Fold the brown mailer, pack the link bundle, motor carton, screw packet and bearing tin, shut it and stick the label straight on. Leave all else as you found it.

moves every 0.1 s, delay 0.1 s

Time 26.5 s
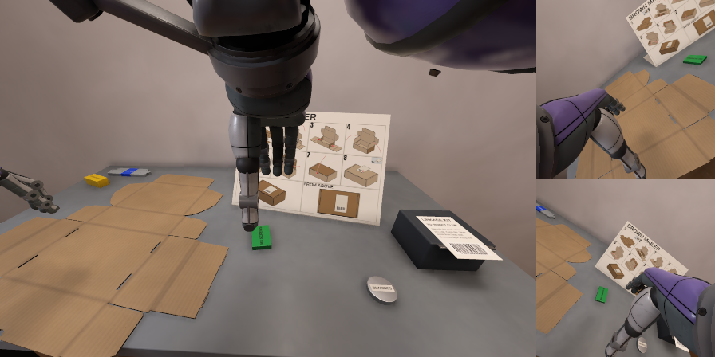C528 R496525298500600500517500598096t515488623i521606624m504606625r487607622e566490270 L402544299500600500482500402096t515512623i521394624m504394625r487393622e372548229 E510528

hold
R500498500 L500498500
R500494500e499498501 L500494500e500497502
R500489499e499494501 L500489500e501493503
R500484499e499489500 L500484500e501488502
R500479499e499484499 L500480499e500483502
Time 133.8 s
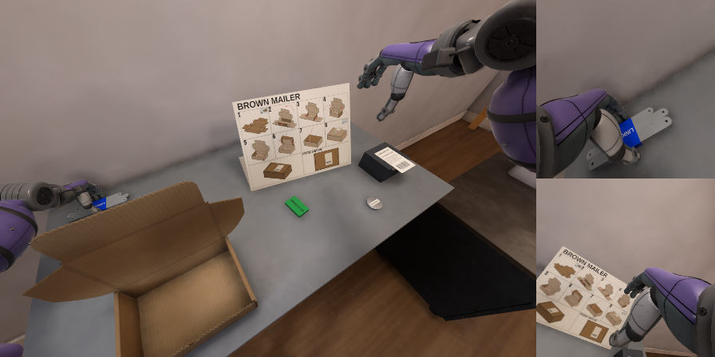C549 R553543348494595530480469593076t514501624i521592625m504592625r487593622e604551271 L358628339507600507549502413057t515491624i521418625m504418625r487418621e386567244 E500549

Lt500498500m500499500
Lm500501500
Lm500502500
Lm500502500
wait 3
L500500501
hold
hold
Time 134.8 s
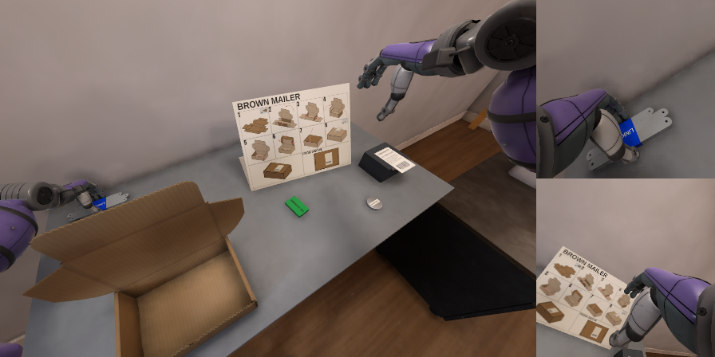C549 R553543348494595530480469593076t514501624i521592625m504592625r487593622e604551271 L358628340507600507549502413055t515489624i521418625m504418625r487418621e386567244 E500549

hold
Lt500495500i500505500m500505500r500504500
Lt500490500i500510500m500510500r500510500
Lt500492500i500504500m500502500r500506500
Lt501478496i499511498m500504498r500504500
Lt503462489i499519496m500508497r501505499
Lt504457485i499524494m500512497r501506499
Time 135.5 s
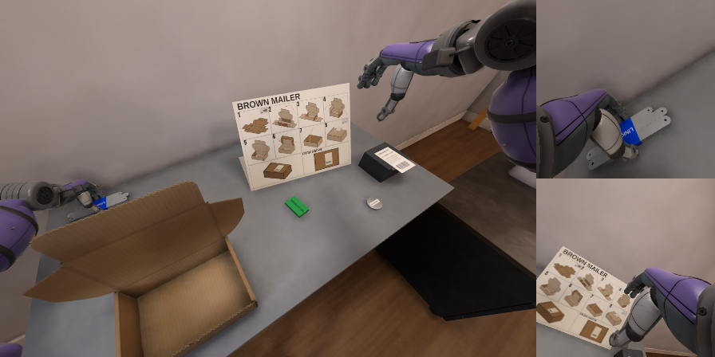C549 R553543348494595530480469593076t514501624i521592625m504592625r487593622e604551271 L358628340507600507549502413046t515484625i521423626m504422625r487423622e386567244 E500549

Lt503457484i500526493m501514497r501507499
Lt503457484i500527493
hold
Lt502460486i499525494m500513497r500506499
Lt501463488i499523495m500512497
L500495500t501467490i499520495m500510497r500505499
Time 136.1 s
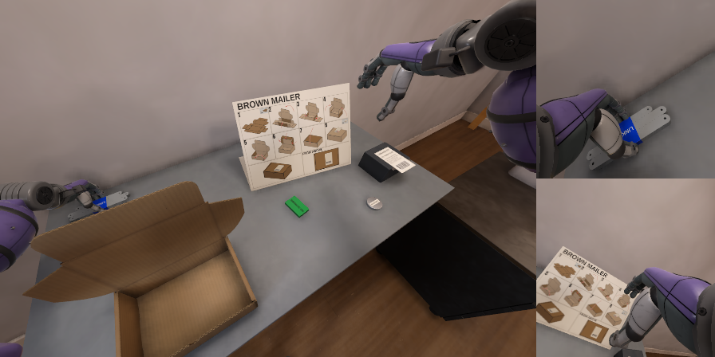C549 R553543348494595530480469593076t514501624i521592625m504592625r487593622e604551271 L358628340507600506549502413044t516482625i521423625m504423625r487424622e386567244 E500549

L500481500t500469491i499519496m500510498
L501469499500500499500t500470492m500509498
L504466497500500496500t500470492i500518496
L506471497499500494500t500471492
L504484498
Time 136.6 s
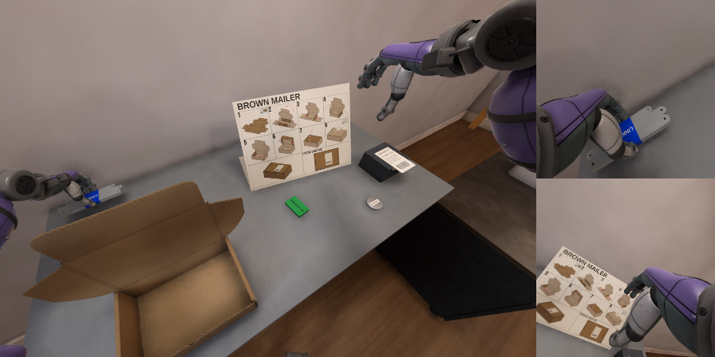C549 R553543348494595530480469593076t514501624i521592625m504592625r487593622e604551271 L359616339510599507549501413044t516483625i521423625m504423625r487424622e383562242 E500549

L502495500500501498500t500468491i499519496m501510498
Lt501465490i499520496
Lt501465489
Lm500510497 B498501500
B490504500
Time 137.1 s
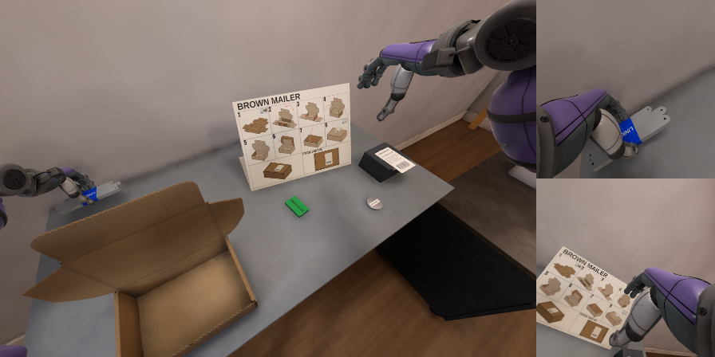C549 R553543348494595530480469593076t514501624i521592625m504592625r487593622e604551271 L360614339513599506548499412044t516483624i521423625m504423625r487424622e381560241 E500549

Lt500466490 B478508500
B464514501
B453518501
B446521501
B443521501
